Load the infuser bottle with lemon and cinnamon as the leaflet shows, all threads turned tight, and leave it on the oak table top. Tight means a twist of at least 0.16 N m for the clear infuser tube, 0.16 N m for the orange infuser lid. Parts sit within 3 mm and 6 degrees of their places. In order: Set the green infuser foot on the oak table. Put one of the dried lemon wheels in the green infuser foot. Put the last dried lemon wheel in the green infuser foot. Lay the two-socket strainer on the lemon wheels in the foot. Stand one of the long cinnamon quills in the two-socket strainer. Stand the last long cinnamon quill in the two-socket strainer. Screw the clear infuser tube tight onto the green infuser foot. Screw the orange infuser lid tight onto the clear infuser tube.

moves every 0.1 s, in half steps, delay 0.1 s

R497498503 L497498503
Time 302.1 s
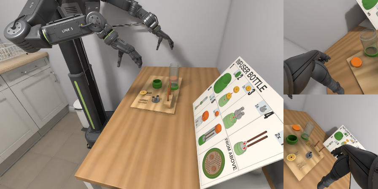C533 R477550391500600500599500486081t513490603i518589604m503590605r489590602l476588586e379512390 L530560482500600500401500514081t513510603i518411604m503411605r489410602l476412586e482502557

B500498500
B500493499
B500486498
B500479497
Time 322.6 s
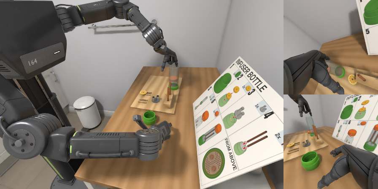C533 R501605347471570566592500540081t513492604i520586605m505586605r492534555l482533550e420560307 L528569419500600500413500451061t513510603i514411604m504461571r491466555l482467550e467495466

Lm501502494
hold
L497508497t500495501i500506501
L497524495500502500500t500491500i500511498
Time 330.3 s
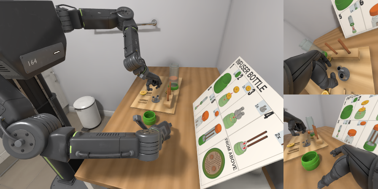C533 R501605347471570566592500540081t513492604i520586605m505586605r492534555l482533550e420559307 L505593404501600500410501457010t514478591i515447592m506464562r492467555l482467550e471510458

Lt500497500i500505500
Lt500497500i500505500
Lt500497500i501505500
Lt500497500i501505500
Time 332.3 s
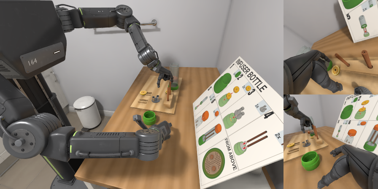C533 R501605347471570566592500540081t513492604i520586605m505586605r492534555l482533550e420559307 L522592415500600500407500462048t513502604i512419604m506464562r492467555l482467550e469507463

L518538510
L512538508500502500500
L506528505
L500516503
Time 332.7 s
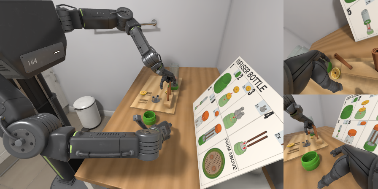C533 R501605347471570566592500540081t513492604i520586605m505586605r492534555l482533550e420559307 L526597417500600500407500464048t513502604i512419604m506464562r492467555l482467550e469510462

hold
hold
hold
L499508499
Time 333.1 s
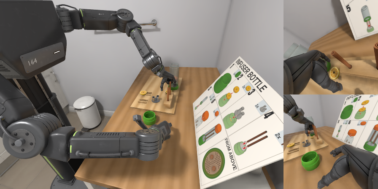C533 R501605347471570566592500540081t513492604i520586605m505586605r492534555l482533550e420559307 L526599417500600500407500464048t513502604i512419604m506464562r492467555l482467550e469512461

L500518497
L500528497
L498530496
L500532497
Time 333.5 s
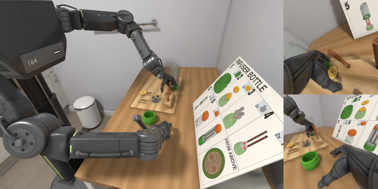C533 R501605347471570566592500540081t513492604i520586605m505586605r492534555l482533550e420559307 L526602417500600500407500464048t513502604i512419604m506464562r492467555l482467550e469513460

L497530497e505518480
L493526499
L485520502
L476512506
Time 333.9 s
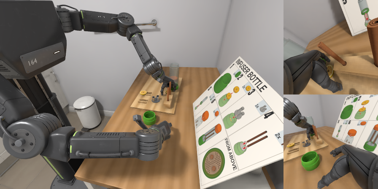C533 R501605347471570566592500540081t513492604i520586605m505586605r492534555l482533550e420559307 L526607417500600500407500464048t513502604i512419604m506464562r492467555l482467550e470516458

L471506509
L468502509
L467500510
L467498510
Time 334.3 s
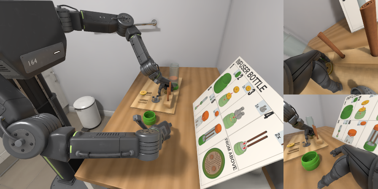C533 R501605347471570566592500540081t513492604i520586605m505586605r492534555l482533550e420559307 L522609418500600500407500464048t513502604i512419604m506464562r492467555l482467550e469517460

L468498509
L476498506
hold
hold
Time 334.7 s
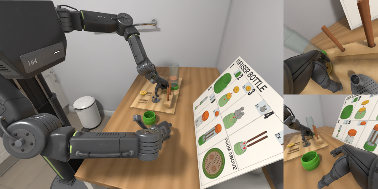C533 R501605347471570566592500540081t513492604i520586605m505586605r492534555l482533550e420559307 L518609419500600500407500464048t513502604i512419604m506464562r492467555l482467550e468517463

hold
hold
L495498506500516500500
L492498512500532500500e483504533
L490498518499546499500e474506550
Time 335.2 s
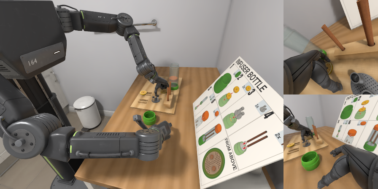C533 R501605347471570566592500540081t513492604i520586605m505586605r492534555l482533550e420559307 L517609420500600500406500466048t513502604i512419604m506464562r492467555l482467550e467517464

L487498521499550499500e472502553
L487498521499552499500
L484498521500550500500
L485498519500544500500
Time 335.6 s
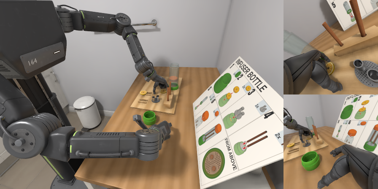C533 R501605347471570566592500540081t513492604i520586605m505586605r492534555l482533550e420559307 L516609422500600500400500491048t513502604i512419604m506464562r492467555l482467550e463517471

L485498516500536500500e476502535
L488498511e481510524
L492498506500512500500e487506518
hold
